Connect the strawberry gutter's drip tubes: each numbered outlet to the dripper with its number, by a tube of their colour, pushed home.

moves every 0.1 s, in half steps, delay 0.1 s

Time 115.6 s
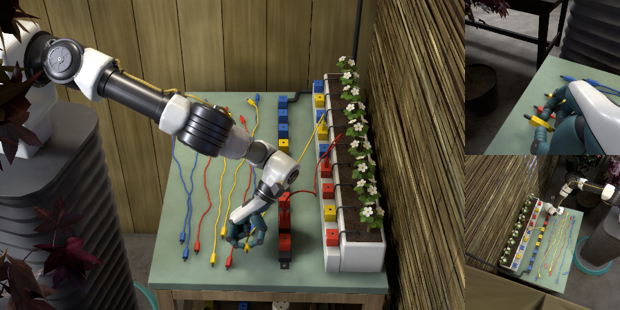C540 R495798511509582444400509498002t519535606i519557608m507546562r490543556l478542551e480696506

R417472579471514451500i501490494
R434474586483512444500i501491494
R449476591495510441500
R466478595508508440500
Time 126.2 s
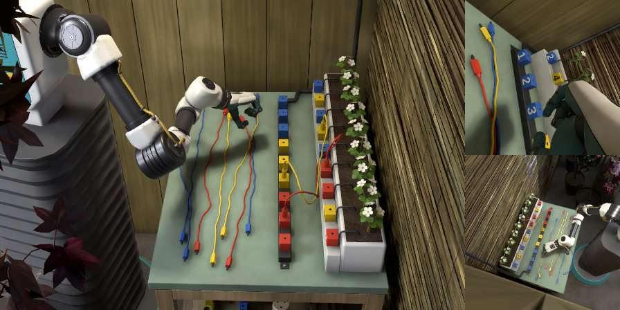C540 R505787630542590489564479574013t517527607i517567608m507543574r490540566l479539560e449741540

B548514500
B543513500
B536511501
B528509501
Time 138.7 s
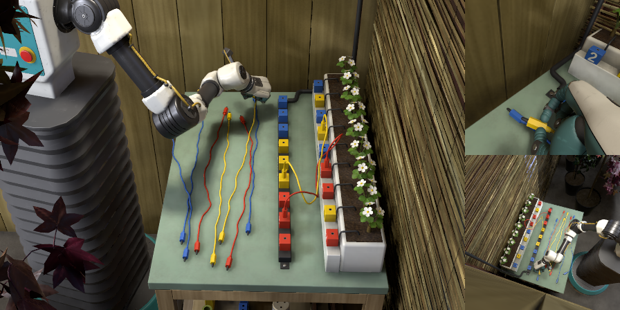C540 R507799675485590541594500535002t517534608i519557608m507545563r490543556l478541551e454743575

hold
hold
R499496502
hold
R499496502
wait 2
R505486496493496493500
R515476493484492484500
R529464486472486473500
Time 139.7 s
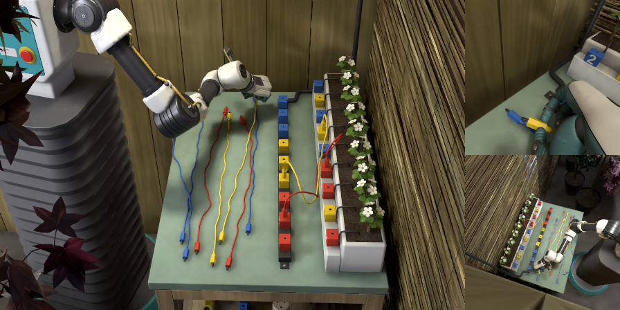C540 R509797674488592537593497537002t517534608i519557608m507545563r490543556l478541551e455742575

R540458481464482465500
R550454477458478459500
R554456475455476456500
R557460474452476457500
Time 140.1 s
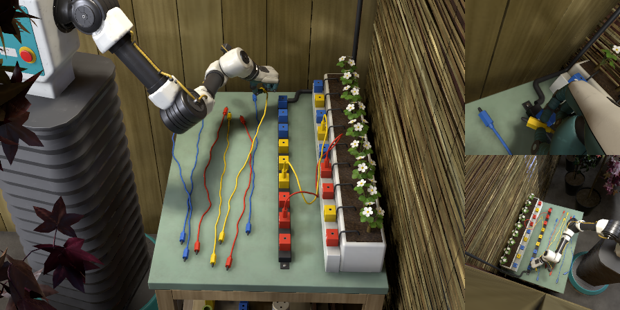C540 R520789668510599510584486552002t517534608i519557608m507545563r490543556l478541551e460738576

R557462474454478458500
R557464474455478456500
R560466474455476456500
R560470474457476457500
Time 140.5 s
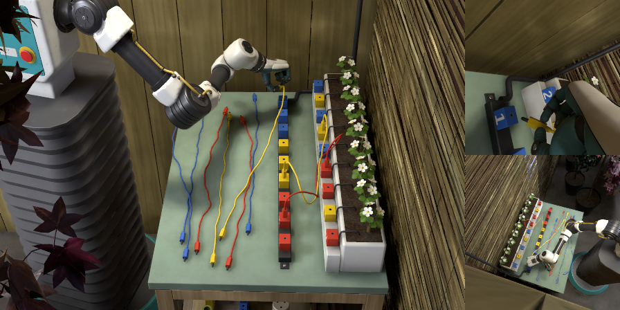C540 R533782661540590484569482570002t517534608i519557608m507545563r490543556l478541551e462738579

R562470475457476457500
R562474477455476456500
R564478479455478456500
R564484481455478456500
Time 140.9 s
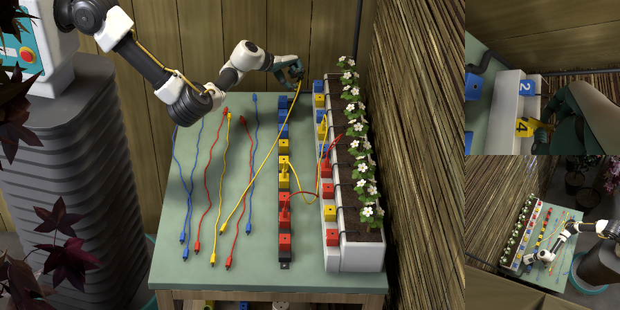C540 R547777656567567468552488585002t517534608i519557608m507545563r490543556l478541551e463738582

R564488486458478459500
R550494491467482467500
R535498495477486477500
R516498499488492489500
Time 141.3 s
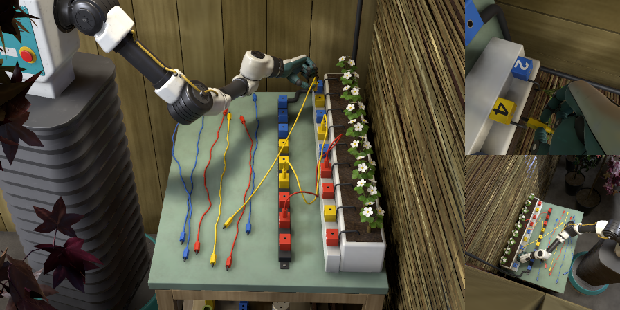C540 R558775654584541464540499592002t517534608i519557608m507545563r490543556l478541551e463739585

hold
hold
hold
hold
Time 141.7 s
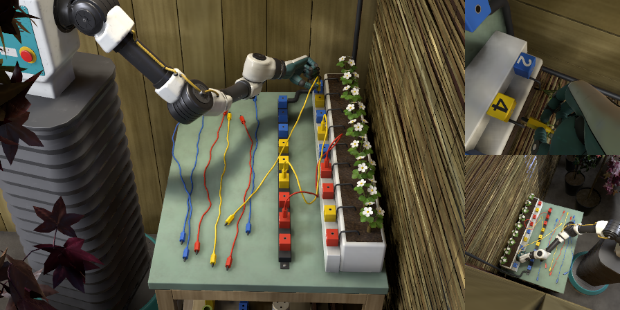C540 R559775654585539465538500592002t517534608i519557608m507545563r490543556l478541551e463739586

hold
hold
hold
hold
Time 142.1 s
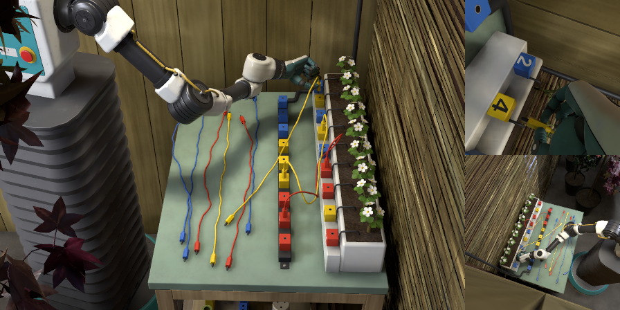C540 R559775654585539465538500592002t517534608i519557608m507545563r490543556l478541551e463739586

hold
R503498502499500502500
R507502505498500503500
R507508507498500506500
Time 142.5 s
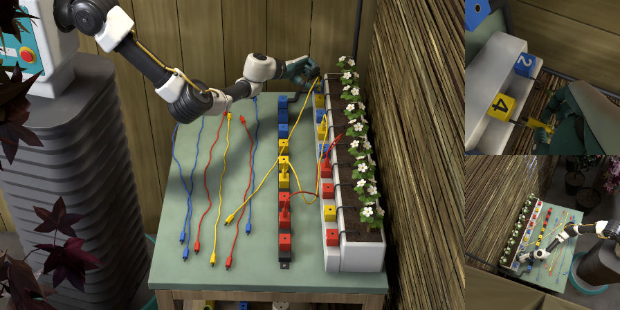C540 R560775654585540464538501592002t517534608i519557608m507545563r490543556l478541551e463739587

R504514505
R502516504
R499516502499500502500
R497512500
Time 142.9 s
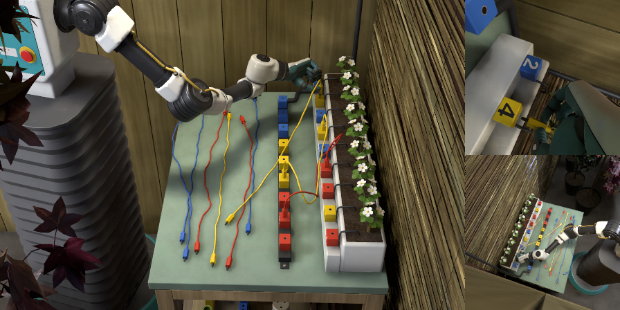C540 R561779655584541464538503592002t517534608i519557608m507545563r490543556l478541551e462740590

R498508499
R498506499
R497504500
R497504500
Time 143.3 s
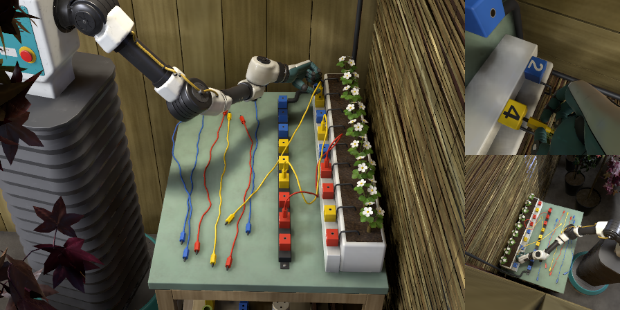C540 R561780655584541464538503592002t517534608i519557608m507545563r490543556l478541551e462741591

hold
hold
hold
R498504499
R497508498
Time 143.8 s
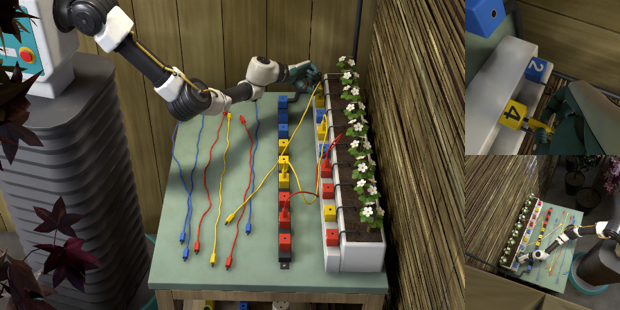C540 R561780655584541464538503592002t517534608i519557608m507545563r490543556l478541551e462741591

R497512498501500498500
R497516498
R495520497503500500500
R497522498
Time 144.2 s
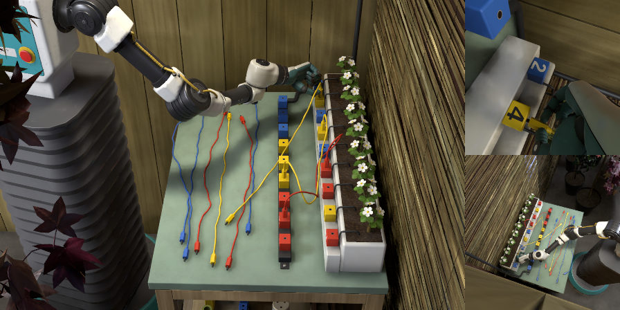C540 R561782654584541465538501593002t515534608i518557608m507545563r490543556l478541551e461741591

R498522496503502500500
R498522496502502501500
hold
Rt508525481
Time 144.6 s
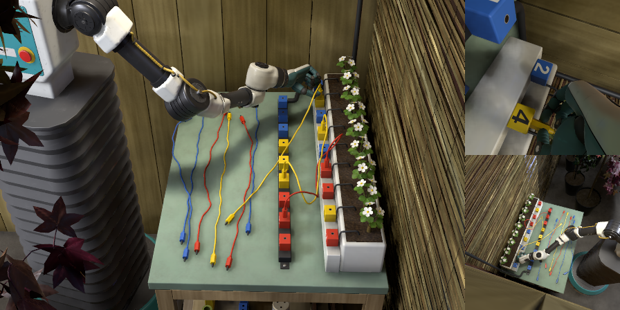C540 R561784655584541465538500592002t513534608i519557608m507545563r490543556l478541551e461742592

hold
hold
R498508496t504514492i502488493
R498504499t500500501i500499500
R497500500t500498500i499502500
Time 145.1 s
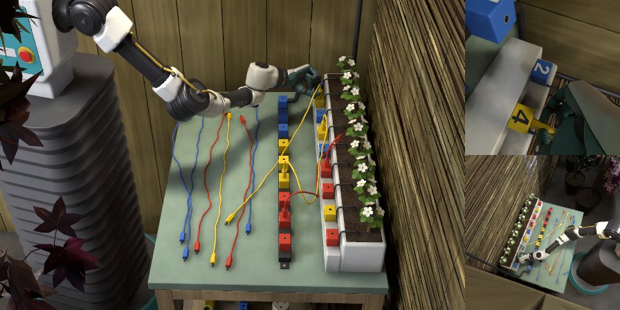C540 R561783655584541465538500592002t514534608i522557609m507545563r490543556l478541551e461742592

R494494501t500495501i497504500
R485482507t501491500i498510499m500499503r500499502l500499502
R472472512t502493500m500499507r500497503l501497503
R450466519502500501500t503498498i499505499m500498507r500498506l500499505
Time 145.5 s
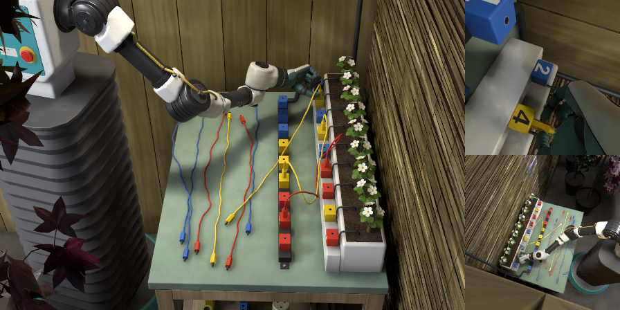C540 R560783655584542465539500592012t514527608i518564608m507544564r490542557l478541552e460742590

R434462522499502504500m500500506r500499504l500499503
R414468525498502513500m500500505l500500502
R400478521495502521500r500500502l501500502
R391494509490496532500t501501500r500500502
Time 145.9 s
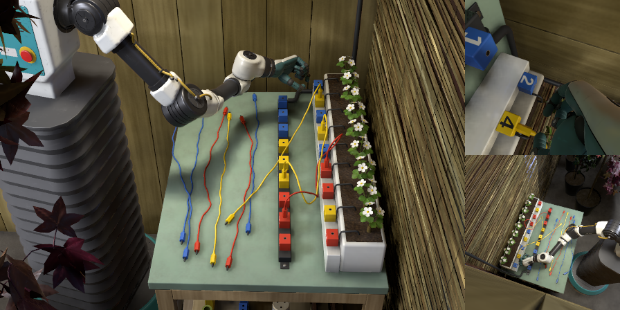C540 R546777659581546464539503592014t516527606i518567607m507543573r490540562l478539556e457744586

R386502499486490541500r500500502l501500502
R389510491482482546500r500500502l500500502
R392514488478476548500r500500502
R399516483477472547500l500500501
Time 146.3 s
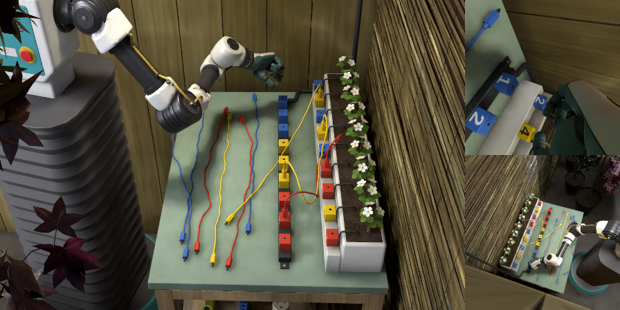C540 R523779659569563465528521594013t517527607i518567607m507543574r490540565l479539559e456742578

R409514480477472543500
R429510482481478531500
R453508487485484521500
R477504494492492511500
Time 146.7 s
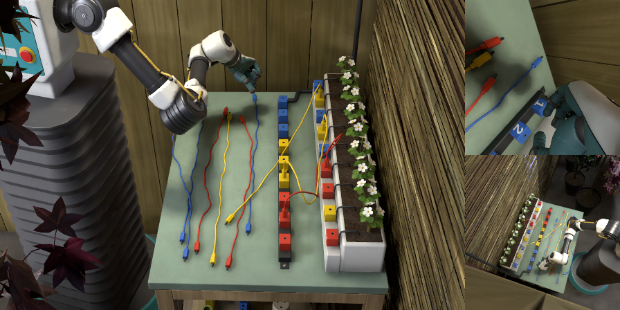C540 R506782655558574467504539592013t517528607i518567607m507543574r490540566l479539559e460737573

hold
hold
hold
hold
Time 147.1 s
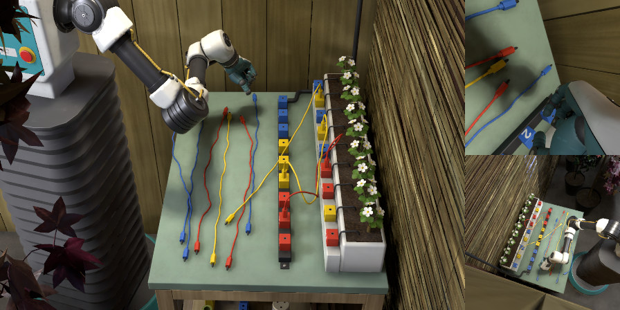C540 R505783655556575466500541591013t517528607i518567607m507543574r490540566l479539559e461736573

B500500499
B500500489
B500500472
B500499453
B500499444
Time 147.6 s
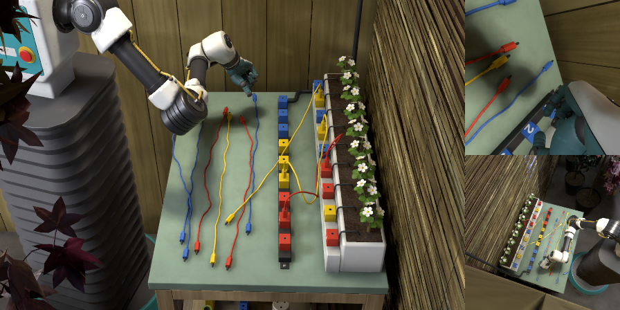C540 R507783648554575463505541591013t517528607i518567607m507543574r490540566l479539559e458736566

B501499443
B501500453
B500500469
hold
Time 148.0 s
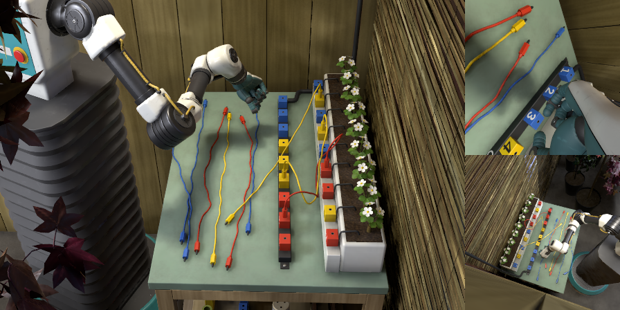C540 R511783626548576456518541590013t517528607i518567607m507543574r490540566l479539559e451736554

hold
hold
hold
hold
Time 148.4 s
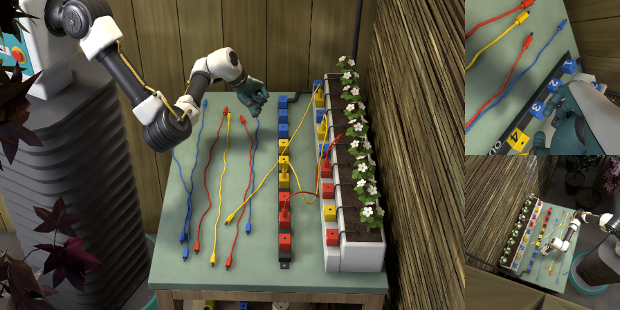C540 R511782625548575456519541589013t517528607i518567607m507543574r490540566l479539559e451736554

hold
R481490494495498502500
R463486484489494506500
R441492464478486515500
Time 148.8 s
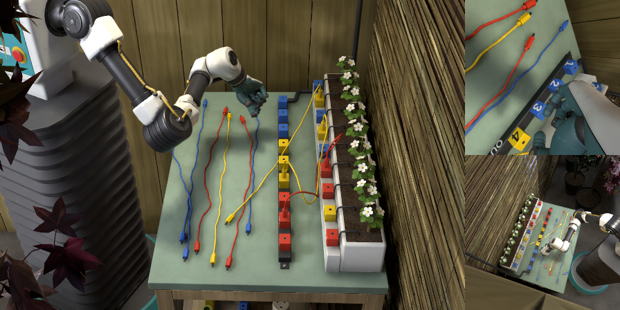C540 R508781623548575454517544588013t517528607i518567607m507543574r490540566l479539559e451735552

R432504445468476523500
R436520431461470531500
R447532425458466537500
R456540420459464541500
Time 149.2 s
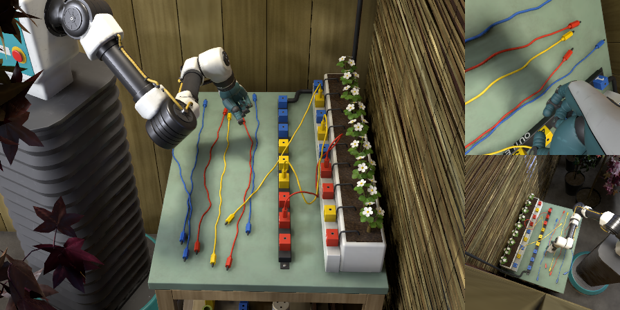C540 R496785610544571445491565576013t517528607i518567607m507543574r490540566l479539559e457724545

R464540417462462543500
R469538415466464544500
R473534415469466548500
R477530412474468552500
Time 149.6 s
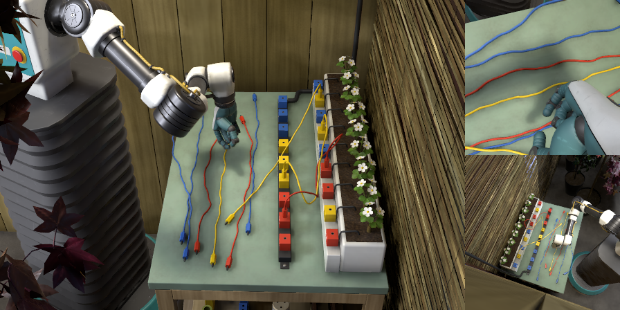C540 R489793593538569438453572551013t517528607i518567607m507543574r490540566l479539559e463712542

R478526408476470555500
R483520403485472556500
R486514405492476560500
R497504405500480561500
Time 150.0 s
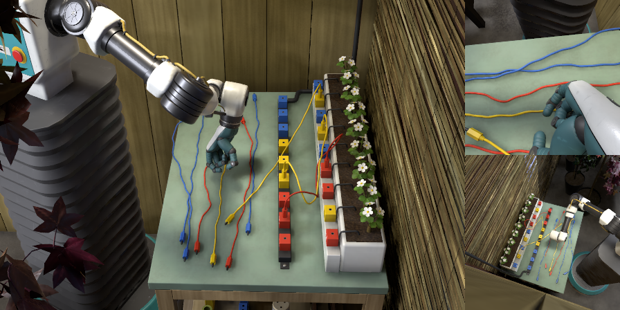C540 R485798574523574436420552531013t517528607i518567607m507543574r490540566l479539559e469701543

R506500409508486562500
R521496415522492555500
R532496425533500549500
R534498441533504536500
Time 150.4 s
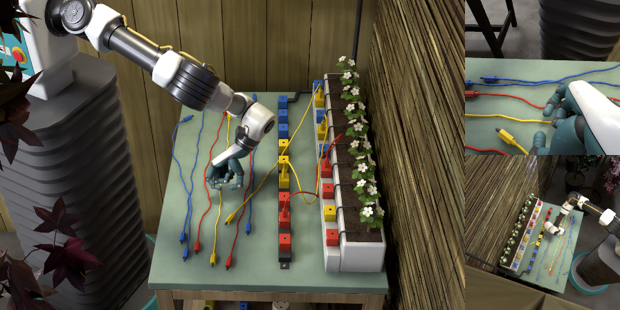C540 R488799557497585447405514529013t517528607i518567607m507543574r490540566l479539559e471698545

R521504461527506524500
R508502482
R502498494
R497496501500500500500
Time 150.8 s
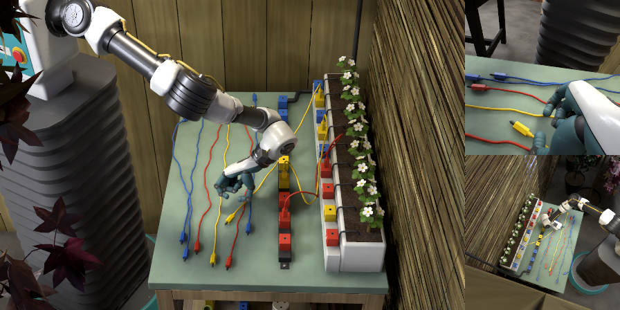C540 R491800552486590458405500532013t517528607i518567607m507543574r490540566l479539559e468704545

R497496501500500500500
hold
R499494502
R496500498
R493510491
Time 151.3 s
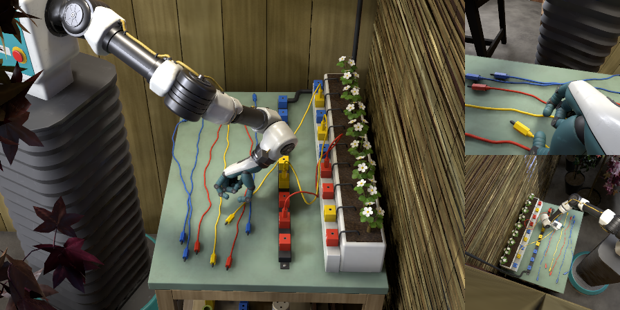C540 R491800552486590459405500532013t517528607i518567607m507543574r490540566l479539559e468705544

R489524480
R487538470
R487544470498498499500
R491540481
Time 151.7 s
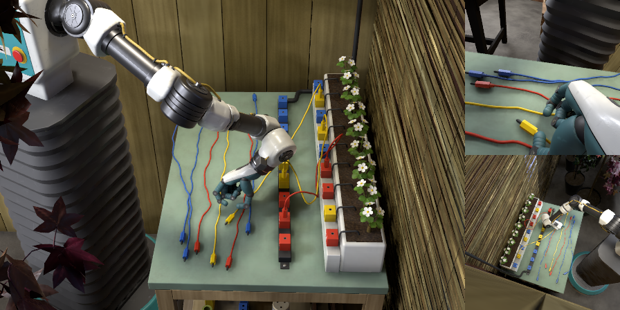C540 R489806547486590459405500533013t517528607i518567607m507543574r490540566l479539559e463714544

R495528491
R498516499
R497508503
hold
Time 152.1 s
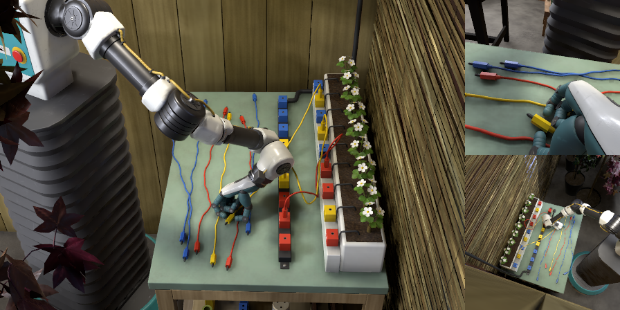C540 R489812545486590458405500532012t518528606i518567607m507543574r490540566l479539559e461720546

Rt499499501
Rt498499501
hold
Rt498504501i500495500
Rt499504501
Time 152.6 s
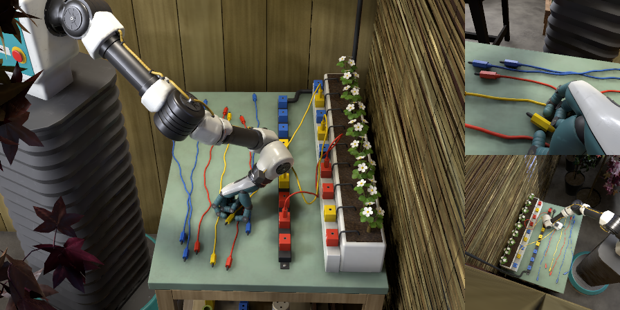C540 R489812545487590457405501531012t519528605i517566607m507543574r490540566l479539559e461720546

Rt499501501
Rt499498501i501495500
hold
Ri500495500
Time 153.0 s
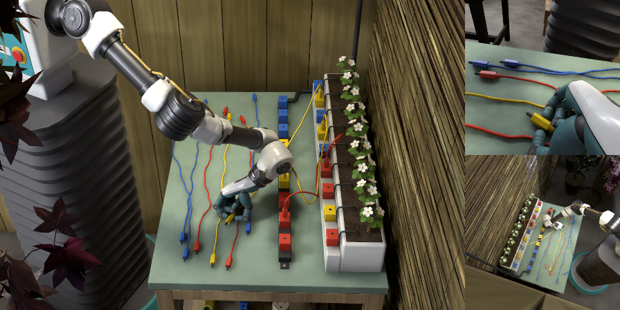C540 R489812545487590457405501531009t519528605i518560608m507543574r490540566l479539559e461720546

R496500500i500495500
Ri500495500
Ri501495500
Ri501495500
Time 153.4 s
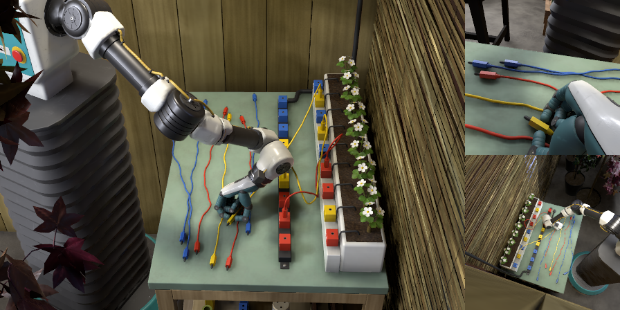C540 R489812545487590458405501531007t519528605i519555608m507543574r490540566l479539559e461720546

Ri500497500
Rt499505499i501496497r500500499l500500499
Rm500500498r500501498
R496498500i501496497l501500498
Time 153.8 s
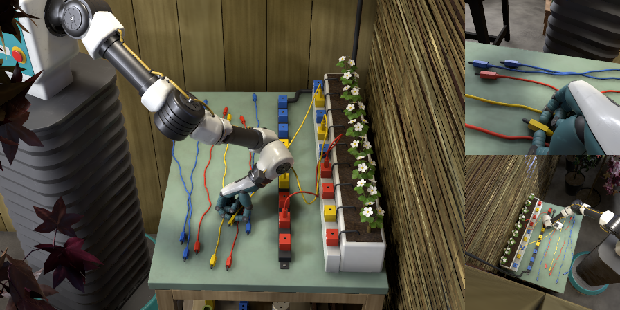C540 R489812545487590457405501531004t519530606i519554608m507543573r490540565l478539559e461720546

R495492502t499504499i500494497m500500498r500500498
R493482506t499504499i501493497m500500498l500501498
R498468510t500505498i502492496r500500499
R505452519
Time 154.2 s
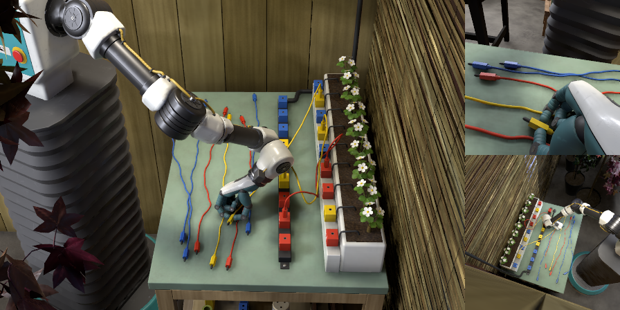C540 R489810545486590458405500532002t518532607i519555609m507543570r490540563l478540556e462716544

R508444527t500505497i501490494m500500499r500501499
R507452529t500506496i501489493l501500499
R503464523m500501498r500501498l501500498
R501480513t500507495i502488492m500500498r500500497
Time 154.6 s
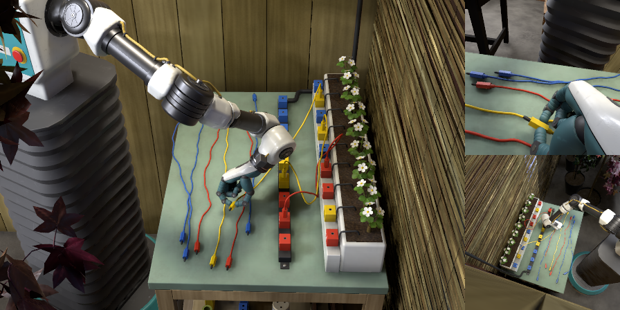C540 R490801550487590458405501531002t518533607i518555609m507544569r490541561l479540555e467705544

Ri503487492m500500497l500501498
R497494501t500508495m500500497r500501497l500501498
Ri501487491m500500497l500501498
Rr499501498l500501498
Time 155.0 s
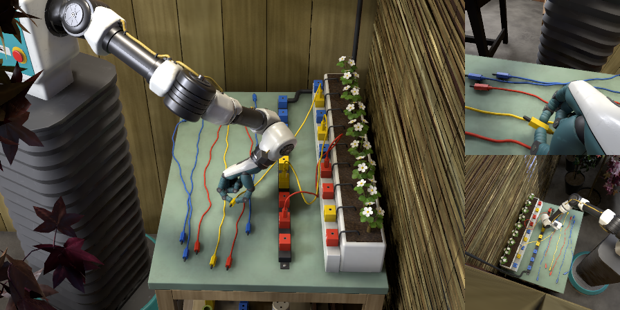C540 R491800551486590458405500532001t518533607i518555609m507544565r490542558l479541553e468704544

Rm500501498r499501498
hold
R495494507497502497500
R488490519492504494500
R476484535481508488500
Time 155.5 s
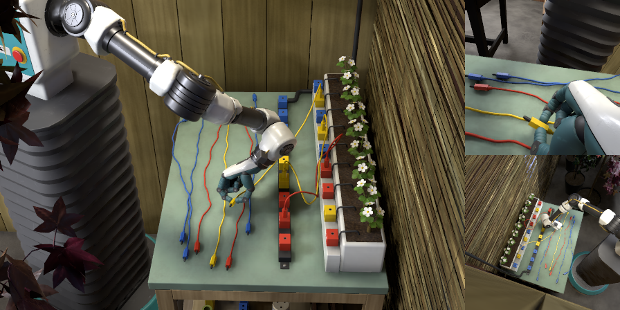C540 R490800551487589457405502532002t518533607i518555609m507545564r490543556l478542551e469703544

R464478554467512480500
R457474571461516470500
R455476579460518461500
R460476583464520456500
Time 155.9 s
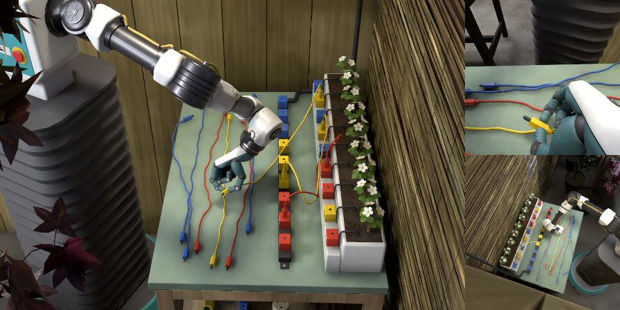C540 R484797561496579439410524537002t518533607i518555609m507545563r490543556l478542551e473694547

R468478586474518450500
R479478591484516445500
R490476596495514441500
R500476596505514441500t500511492i503485490m500500499
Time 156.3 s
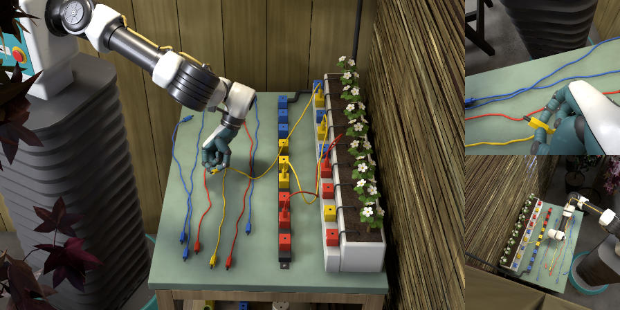C540 R479792578513566426430559540002t518533607i518555609m507545563r490543556l478542551e467706543

R512474590514512441500t501513491i504483488
R523474584521510441500t501516489i504481486
R534474573524508443500t502518488i505479484
R542474566526508444500t502519487i505478483
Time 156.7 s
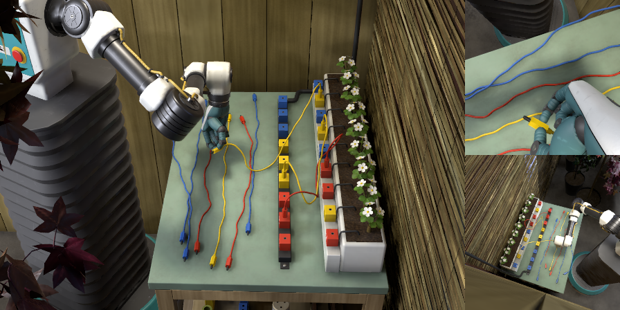C540 R483787596533565432461576553002t518533607i519555609m507545563r490543556l478542551e456724544

R550474556526508444500t502520486i505477482
R556474548526508444500
R560474539524508443500t502521485i506476481
R565474532522506442500
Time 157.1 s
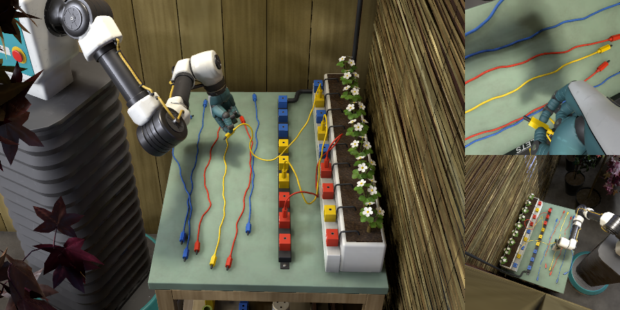C540 R494782607553560440494573568001t518534607i519555610m507545563r490543556l478542551e445736547

R566476524522506442500
R567482516522508442500
R568490509524508443500
R567502507528506445500
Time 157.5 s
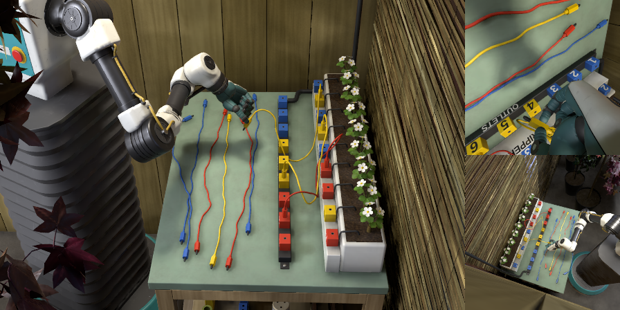C540 R507777611570546445525557579001t518534607i518555610m507545563r490543556l478542551e438741548

R563512505533504449500
R559524504538500457500
R559534499545496467500
R554538495545492476500
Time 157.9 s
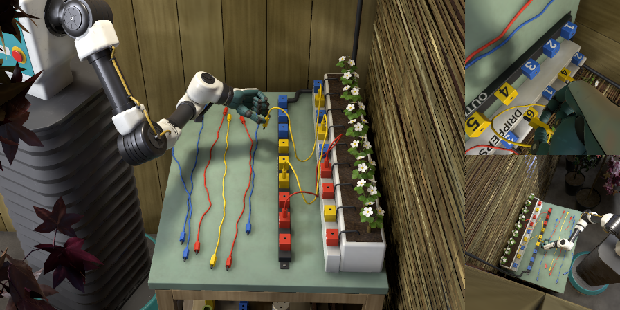C540 R520779613581534452542525587001t518534607i518555610m507545563r490543556l478542551e436741546

R543534492535492484500
R529524493524494491500i506477481
R514510497512496497500t501516488i505480485m500501499r500501499l500500499
Rt500511491i504484489m500501498r500501498l500501498
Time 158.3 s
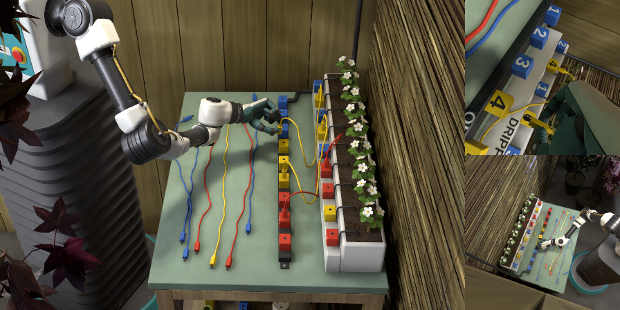C540 R528785612586535463540500592001t518534607i518555610m507545563r490543556l478542551e439738544

Rt499508493i503487491m500501499
Rl501500500
Rm500500501r500500501l500499501
hold
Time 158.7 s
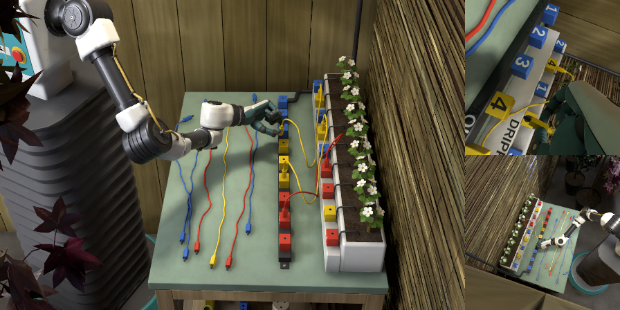C540 R528786612586536464539499592002t518534607i518555610m507546561r490544555l478542550e440737544

hold
hold
hold
R505502504497500497500
